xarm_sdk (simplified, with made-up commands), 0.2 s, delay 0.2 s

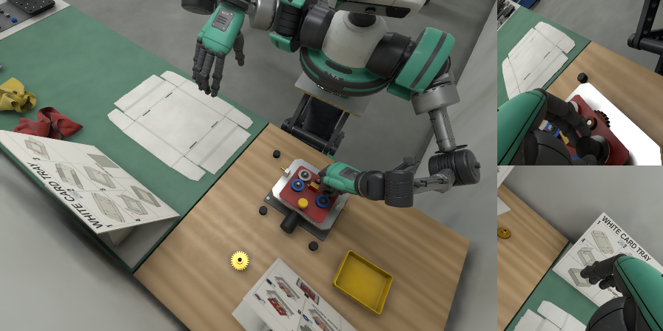R 463 -179 359, 0 0 -100, 100 0 0, 96, tips 15 -12 123, 21 106 124, 4 106 125, -13 107 122, -28 104 102. L 448 160 123, 0 0 -100, 31 95 0, 18, tips 15 -30 124, 23 -63 125, 5 -62 125, -10 -41 57, -21 -41 52. Base. Camera 833 103 766, -42 -24 -87, -54 84 3
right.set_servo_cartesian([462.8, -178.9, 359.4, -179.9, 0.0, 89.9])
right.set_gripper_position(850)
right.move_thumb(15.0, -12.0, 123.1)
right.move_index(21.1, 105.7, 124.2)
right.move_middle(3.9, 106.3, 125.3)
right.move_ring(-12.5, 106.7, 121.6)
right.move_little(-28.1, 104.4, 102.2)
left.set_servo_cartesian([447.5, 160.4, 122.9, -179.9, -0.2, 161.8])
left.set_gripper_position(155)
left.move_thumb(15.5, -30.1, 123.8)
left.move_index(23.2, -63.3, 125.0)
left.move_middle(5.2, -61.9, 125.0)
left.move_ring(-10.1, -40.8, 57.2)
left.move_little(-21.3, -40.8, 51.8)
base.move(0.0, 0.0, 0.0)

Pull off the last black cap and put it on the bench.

right.set_servo_cartesian([462.8, -179.0, 359.5, -180.0, 0.0, 89.9])
left.set_servo_cartesian([448.6, 177.1, 143.8, -179.9, -0.2, 165.8])
left.set_gripper_position(24)
left.move_thumb(17.5, -56.2, 113.7)
left.move_index(21.4, -50.5, 120.9)
left.move_middle(5.2, -49.5, 119.8)
left.move_ring(-10.1, -42.0, 56.0)
left.move_little(-21.4, -41.7, 50.9)
